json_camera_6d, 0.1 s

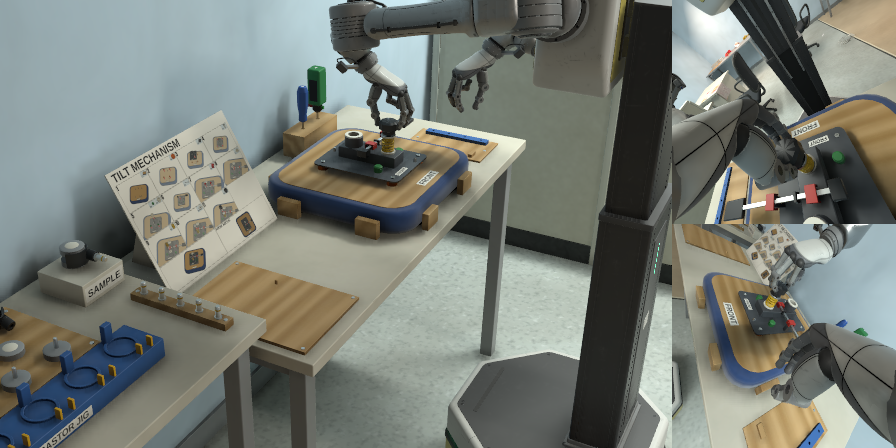R 353 -318 2548, 0 88 47, -98 9 -17, 26, tips 15 29 134, 26 72 136, 7 72 135, -11 43 71. L 134 -257 2414, 1 88 48, -96 -12 25, 39, tips 14 -23 134, 26 -78 135, 8 -78 135, -11 -47 60. Base. Camera 1116, 0 -88 -48
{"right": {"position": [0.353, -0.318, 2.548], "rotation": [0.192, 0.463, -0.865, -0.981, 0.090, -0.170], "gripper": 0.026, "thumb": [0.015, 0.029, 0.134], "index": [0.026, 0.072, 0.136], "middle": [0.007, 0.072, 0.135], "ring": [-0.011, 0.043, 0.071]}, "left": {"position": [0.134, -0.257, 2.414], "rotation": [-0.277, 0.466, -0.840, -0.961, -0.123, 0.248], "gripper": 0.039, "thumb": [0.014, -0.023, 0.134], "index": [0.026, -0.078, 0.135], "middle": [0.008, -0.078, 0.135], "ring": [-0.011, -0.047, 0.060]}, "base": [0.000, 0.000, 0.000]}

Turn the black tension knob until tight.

{"right": {"position": [0.353, -0.317, 2.547], "rotation": [0.192, 0.464, -0.865, -0.981, 0.091, -0.170], "gripper": 0.026, "thumb": [0.015, 0.029, 0.134], "index": [0.026, 0.072, 0.136], "middle": [0.007, 0.072, 0.135], "ring": [-0.011, 0.043, 0.071]}, "left": {"position": [0.134, -0.257, 2.411], "rotation": [-0.695, 0.345, -0.631, -0.719, -0.329, 0.612], "gripper": 0.024, "thumb": [0.019, -0.074, 0.111], "index": [0.022, -0.049, 0.126], "middle": [0.006, -0.052, 0.124], "ring": [-0.011, -0.046, 0.060]}, "base": [0.000, 0.000, 0.000]}
